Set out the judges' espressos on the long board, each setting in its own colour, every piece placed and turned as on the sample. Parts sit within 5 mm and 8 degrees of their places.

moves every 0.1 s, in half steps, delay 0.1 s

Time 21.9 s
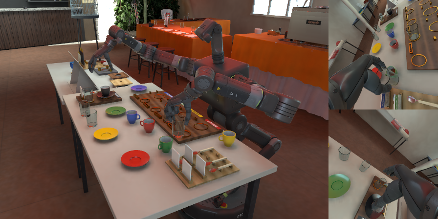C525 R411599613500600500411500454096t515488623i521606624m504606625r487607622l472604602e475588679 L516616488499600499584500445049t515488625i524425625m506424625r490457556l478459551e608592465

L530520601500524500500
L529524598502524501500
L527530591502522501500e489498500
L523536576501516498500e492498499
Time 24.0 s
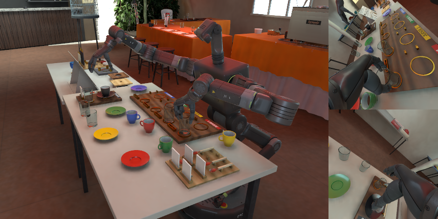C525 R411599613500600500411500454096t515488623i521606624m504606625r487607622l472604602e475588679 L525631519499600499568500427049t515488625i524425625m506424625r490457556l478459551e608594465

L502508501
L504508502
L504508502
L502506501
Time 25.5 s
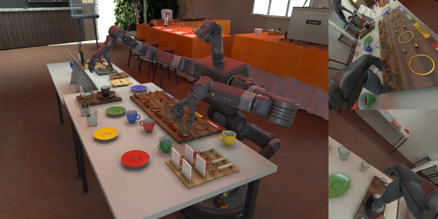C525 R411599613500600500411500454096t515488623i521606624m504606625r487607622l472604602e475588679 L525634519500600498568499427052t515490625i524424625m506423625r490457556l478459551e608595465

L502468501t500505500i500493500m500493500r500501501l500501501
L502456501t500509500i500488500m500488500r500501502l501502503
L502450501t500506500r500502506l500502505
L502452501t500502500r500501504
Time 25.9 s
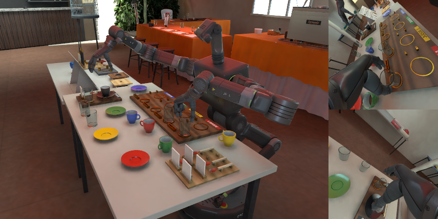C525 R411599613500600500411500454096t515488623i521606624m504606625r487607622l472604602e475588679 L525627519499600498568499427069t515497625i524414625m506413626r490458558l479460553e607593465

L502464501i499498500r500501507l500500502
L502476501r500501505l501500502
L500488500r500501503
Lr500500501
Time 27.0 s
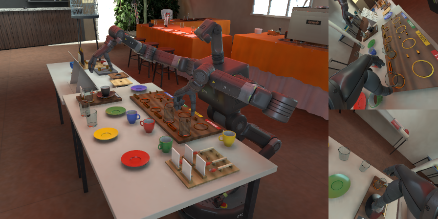C525 R411599613500600500411500454096t515488623i521606624m504606625r487607622l472604602e475588679 L525620519500600498568499427072t515497625i523410625m506410625r490460566l478461559e605591465

Re507482503 L502500501e508476506
Re509478504 Le507472503
Re510474506 L502498501e507468505
R502502501e510476506 L502500501e507474505
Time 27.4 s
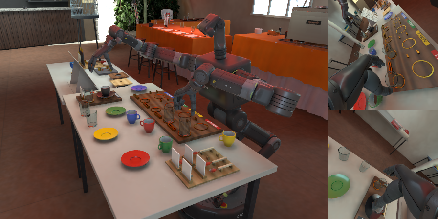C525 R411599613500600500411500454096t515488623i521606624m504606625r487607622l472604602e476584680 L525620519499600498568499427072t515497625i523410625m506410625r490460566l478461560e607586466

R502496501e507480503 Le505476504
Re506484502 L502496501
hold
hold
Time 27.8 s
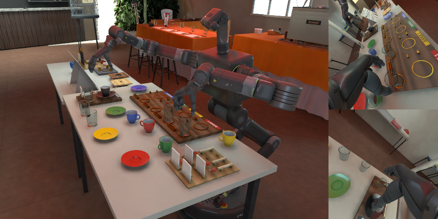C525 R411599613500600500411500454096t515488623i521606624m504606625r487607622l472604602e478580681 L525620519500600498568499427072t515497625i523410625m506410625r490460566l478461560e609581467

hold
hold
hold
hold
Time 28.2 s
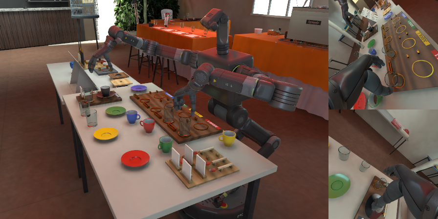C525 R411599613500600500411500454096t515488623i521606624m504606625r487607622l472604602e478580681 L525620519500600498568499427072t515497625i523410625m506410625r490460566l478461560e609581467

Lt500501500i500498500m500504499
Lt500505500i497493500m499519492
Lt500511499i494488499m499540473
Lt500513498i493487498m500540459
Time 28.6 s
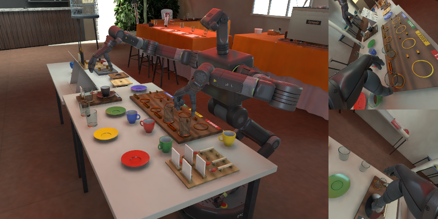C525 R411599613500600500411500454096t515488623i521606624m504606625r487607622l472604602e478580681 L525620519499600498568499427071t515500625i522405626m505423620r490460566l478461560e609581467

Lm502524460
Lt500505499i497496499
hold
Lt500501500m500501497
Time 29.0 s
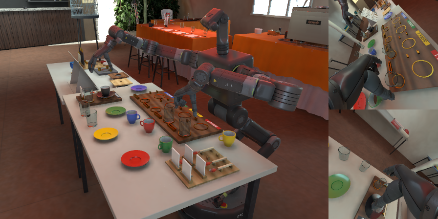C525 R411599613500600500411500454096t515488623i521606624m504606625r487607622l472604602e478580681 L525620519499600498568499427072t515512623i515394623m506456576r490460566l478461560e609581467

hold
Lm500500499
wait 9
L505500493t500492502i500508502
L511500483t500487502i500514502
L522502468502502501500t500485501i500516501
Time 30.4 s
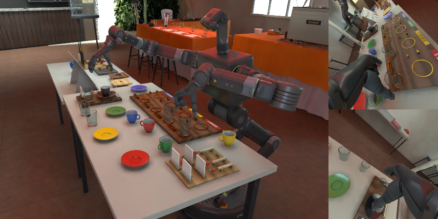C525 R411599613500600500411500454096t515488623i521606624m504606625r487607622l472604602e478580681 L525620519499600498568499426070t515511623i515396624m506456574r490460566l478461560e609581467

L530506454502504501500t500489500i500512500
L539510436500508500500t500491500i500511500
L545512423500510500500t500489500i500512500
L550512417501510498500t500488500i500512500
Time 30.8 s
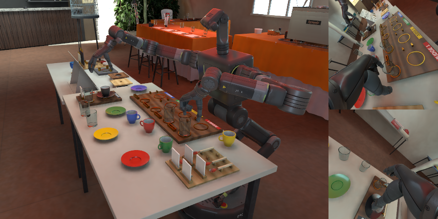C525 R411599613500600500411500454096t515488623i521606624m504606625r487607622l472604602e478580681 L532622507499600499565500424042t515493625i515416626m506456574r490460566l478461560e618585468

L553514414501510498500t500490500i500512500
L550514415500512500500t500491500i500505500
L550516415500512500500t500491500i500505500
L550520415499512497500t500500499i500504499
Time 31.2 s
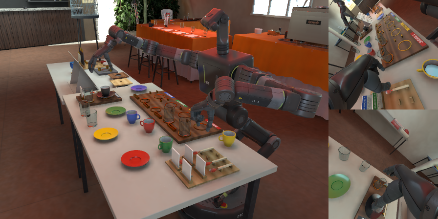C525 R411599613500600500411500454096t515488623i521606624m504606625r487607622l472604602e478580681 L543625489499600500558501419023t515481625i515428626m506456574r490460566l478461560e629589471

L549526418499512497500t501496499i501510499m500500498r500500498l500500499
L546536424500510500500t500497500i500503500m501500500r499500500l501500500
L541544432500510500500t500496500i500501500
L531550452t499500500i499497500m500500501r500500501l500500501
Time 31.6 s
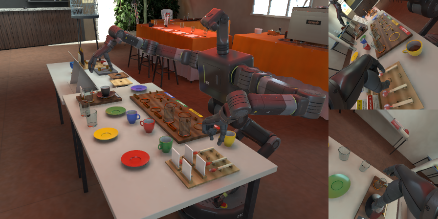C525 R411599613500600500411500454096t515488623i521606624m504606625r487607622l472604602e478580681 L552631473499600501553501415016t515477624i516435625m506457573r490460565l479461559e635590472

L519548471498504499500t500499500
L510538487t500499500
L503524497498502499500
L501510503
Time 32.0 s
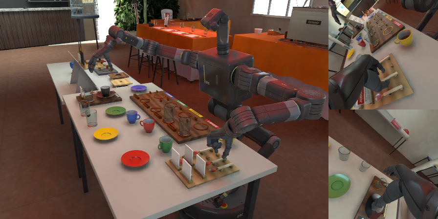C525 R411599613500600500411500454096t515488623i521606624m504606625r487607622l472604602e478580681 L557642465500600500549500413016t515475624i515432625m506457574r490460566l478461560e635591473

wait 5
L499496502
hold
hold
L501498503
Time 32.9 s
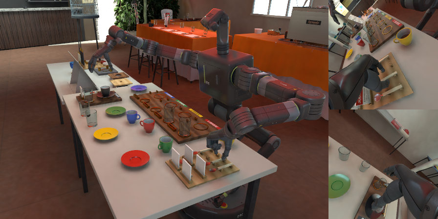C525 R411599613500600500411500454096t515488623i521606624m504606625r487607622l472604602e478580681 L556643466500600500549500413015t515474624i515432625m506457574r490460566l478461560e635591473

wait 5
L502506501t500495500i500503500
L502512501
L502516501i500504500
L501516503t500496500i500504500
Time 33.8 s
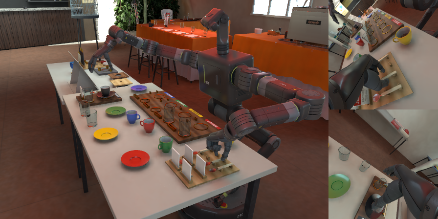C525 R411599613500600500411500454096t515488623i521606624m504606625r487607622l472604602e478580681 L556644466500600500549500413011t515471624i515434625m506457574r490460566l478461560e635591473

L501514503i500504500
L501508503t500496500i500504500
L502502501t499496500i500504500
L502500501t500496500i501504500
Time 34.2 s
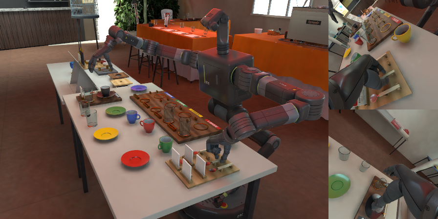C525 R411599613500600500411500454096t515488623i521606624m504606625r487607622l472604602e478580681 L557648466500600500549500413004t515466624i515439625m506457574r490460566l478461560e635592473

Lt500496500i501504500
Lt500496500i500504500
Lt500496500i500504500
Lt500497499i500503499r500500499l501500499
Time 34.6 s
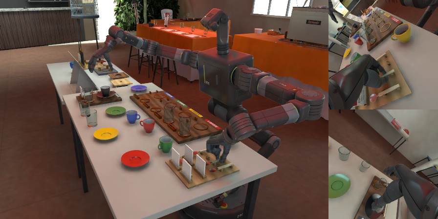C525 R411599613500600500411500454096t515488623i521606624m504606625r487607622l472604602e478580681 L557648466500600500549500413000t515463625i516442626m506457574r490460566l478461560e635592473

Lt501495498i501505498m500500497r500500497l501500497
hold
Lt500493498i501507498m500500497r500500497l500500497
Lm500500497r500500497l500500497
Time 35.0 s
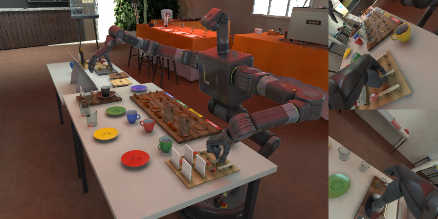C525 R411599613500600500411500454096t515488623i521606624m504606625r487607622l472604602e478580681 L557648466500600500549500413000t515462624i516443625m506456572r490460563l479461557e635592473

Lm500500497r500500497
hold
L501496503t501493498m500500497r500499498l500499499
L501494503
L501492503
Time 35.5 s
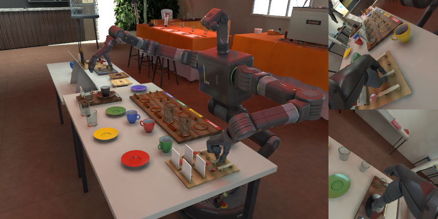C525 R411599613500600500411500454096t515488623i521606624m504606625r487607622l472604602e478580681 L557648466500600500549500413000t515462624i516444625m506456568r490460560l479461554e635592473

L501484503
L500474504
L497458512
L492442525
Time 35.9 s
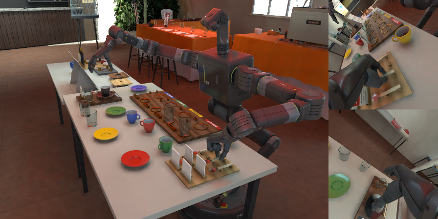C525 R411599613500600500411500454096t515488623i521606624m504606625r487607622l472604602e478580681 L556645466500600500549500413000t515462624i516444625m506456567r490459559l478460554e635592473

L484436550502498501500
L477438573
L472448588
L467460597
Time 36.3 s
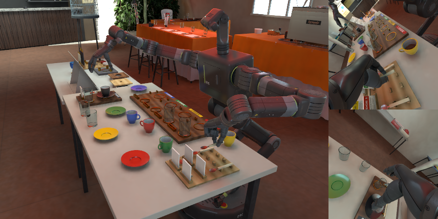C525 R411599613500600500411500454096t515488623i521606624m504606625r487607622l472604602e478580681 L553633475500600501550501413000t515462624i516444625m506456567r490459559l478460554e635591473

L466470603
L467476601501500503500
R502498501 L467482601
L465486605
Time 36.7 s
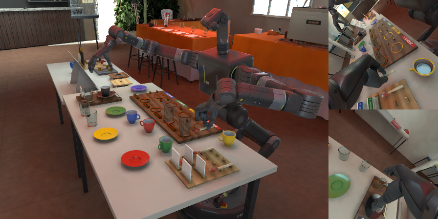C525 R411599613500600500411500454096t515488623i521606624m504606625r487607622l472604602e478580681 L546626496500600500550500413000t515462624i516443625m506456567r490459559l478460554e631590471

L465490605502500501500e444486483
L465490605e434482486
L466492603e427480487
L465494605
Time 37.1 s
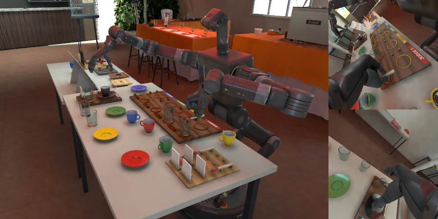C525 R411599613500600500411500454096t515488623i521606624m504606625r487607622l472604602e478580681 L538624518499600501550501413000t515462624i516443625m506456567r490459559l478460554e619587468

L466496603503500503500
L466498603
L465500605e392474510
L464498602502498501500
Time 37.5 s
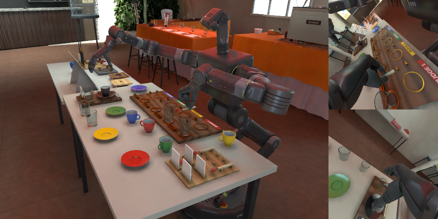C525 R411599613500600500411500454096t515488623i521606624m504606625r487607622l472604602e478580681 L530623540498600502549502413000t515462624i516443625m506456567r490459559l478460554e599584467

L466498603
L466500603
L466502603501500503500e389470549
L464502602e393468560
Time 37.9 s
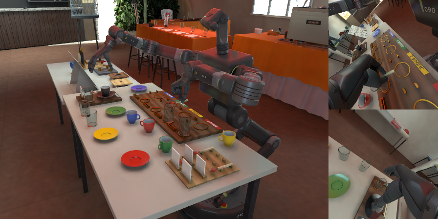C525 R411599613500600500411500454096t515488623i521606624m504606625r487607622l472604602e478580681 L524623560499600502550502413000t515462624i516443625m506456567r490459559l478460554e574578473

L465504600501498503500
L464506602
L467508601
L468510599503500503500e421496582
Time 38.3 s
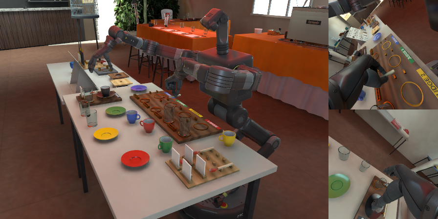C525 R411599613500600500411500454096t515488623i521606624m504606625r487607622l472604602e478580681 L516625582498600502550503413000t515462624i516443625m506456567r490459559l478460554e551572488

L466516598e428498589
L464520598
L467528595
L471538585
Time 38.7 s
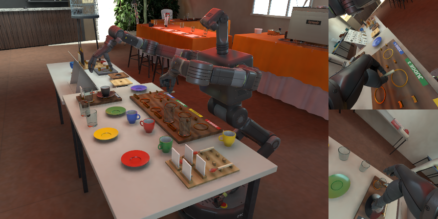C525 R411599613500600500411500454096t515488623i521606624m504606625r487607622l472604602e478580681 L508628604497600503550504413000t515462624i516443625m506456567r490459559l478460554e535572507

L475548565e460554566
L482550544e471580540
L492540520e484574517
L498526506e495548502
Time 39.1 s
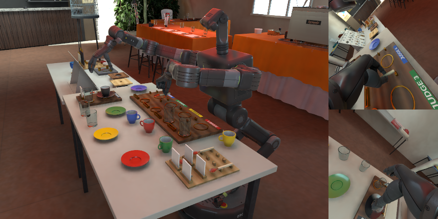C525 R411599613500600500411500455096t515488623i521606624m504606625r487607622l472604602e478580681 L502638622497600503550504413000t515462624i516443625m506456567r490459559l478460554e526582521

L501512498
hold
hold
hold
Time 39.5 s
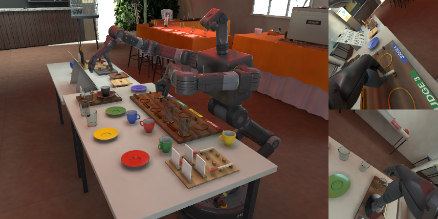C525 R411599613500600500411500454096t515488623i521606624m504606625r487607622l472604602e478580681 L501642622497600503550505414000t515462624i516443625m506456567r490459559l478460554e526588522

hold
hold
L504500495
hold
hold
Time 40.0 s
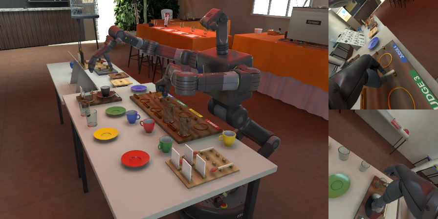C525 R411599613500600500411500454096t515488623i521606624m504606625r487607622l472604602e478580681 L501642622496600503550505414000t515462624i516443625m506456567r490459559l478460554e526589521

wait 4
L503500499502498501500
L502502501503498499500e500520500
L502506501501498498500e499530502
L503506499e499530502
